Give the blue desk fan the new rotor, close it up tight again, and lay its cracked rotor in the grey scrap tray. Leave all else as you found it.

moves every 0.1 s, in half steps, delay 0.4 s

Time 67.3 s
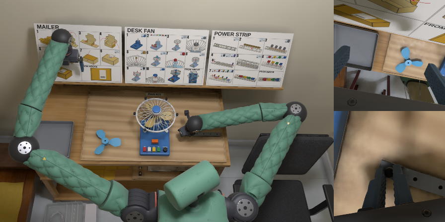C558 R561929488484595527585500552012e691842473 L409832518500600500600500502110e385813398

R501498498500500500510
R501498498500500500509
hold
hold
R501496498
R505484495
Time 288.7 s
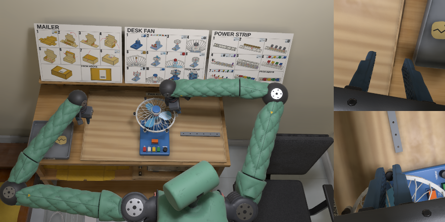C558 R549879494535594501503500400012e654806473 L423889477500600500400500508040e363871373

hold
hold
R501504498
R501512498
R502514499
R502512499
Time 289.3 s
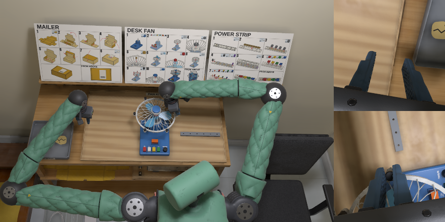C558 R548883494534594501503500400012e653808475 L423889477500600500400500508040e363871373

R501506498
hold
hold
R501506498e491504505
R501514498
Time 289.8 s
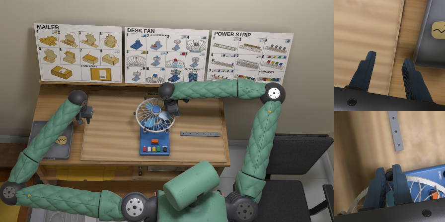C558 R548886494534594501503500400012e653810476 L423889477500600500400500508040e363871373

R503516497
R504518499501500502500
hold
hold
R501502498
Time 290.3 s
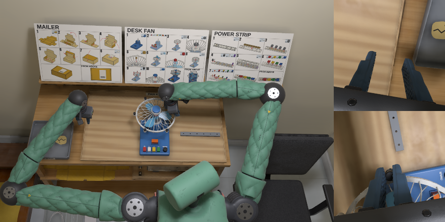C558 R548887494535594501503500400012e652809476 L423889477500600500400500508040e363871373

R501496498
R501494498
hold
hold
R501494498500500500510
hold
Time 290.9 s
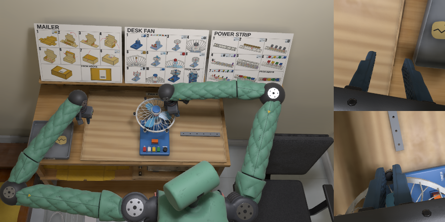C558 R548888494534594501503500400012e652810476 L423889477500600500400500508040e363871373

hold
hold
hold
hold
R499490498
R493476498
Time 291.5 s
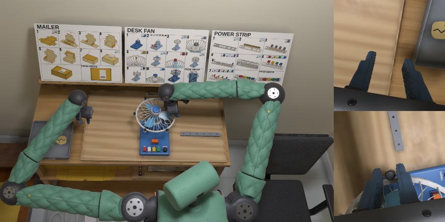C558 R548888494534594501503500400022e652810476 L423889477500600500400500508040e363871373

R492462494501500502500
R497460490501500504500
R512462478502500506540
R531468464501500510540e543494482
R548468449499500517540e571498473
R561464437500500523540e594506465
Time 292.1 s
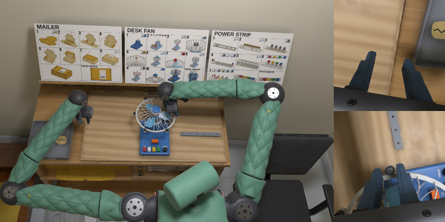C558 R547884494534594501503500400022e652808475 L423889477500600500400500508040e363871373

R569460428499502525526e610514456
R570458424499500525500e608518448
R565460429498500523500
R557464438497500520500
R544474452498500515500
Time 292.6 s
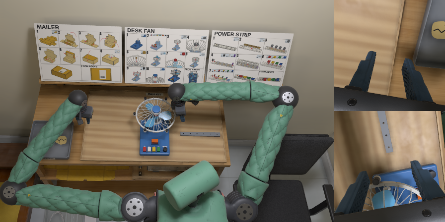C558 R556875484522598501503501400062e669806468 L423889477500600500400500508040e363871373

R532482466499500511500
R519488480
R508494491499500502500
hold
R501498498
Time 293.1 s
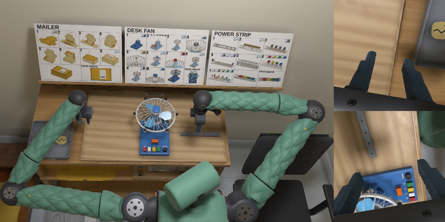C558 R572866467503600501503501400080e695811454 L423889477500600500400500508040e363871372

hold
hold
hold
hold
hold
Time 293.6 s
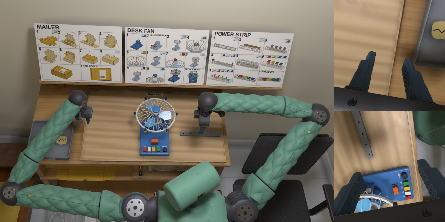C558 R574865465500600500503500400080e699812451 L423889477500600500400500508040e363871373

hold
hold
hold
hold
hold
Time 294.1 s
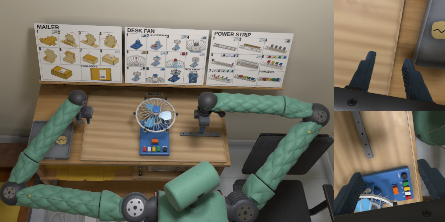C558 R574865465500600500503500400080e699812451 L423889477500600500400500508040e363871373

done
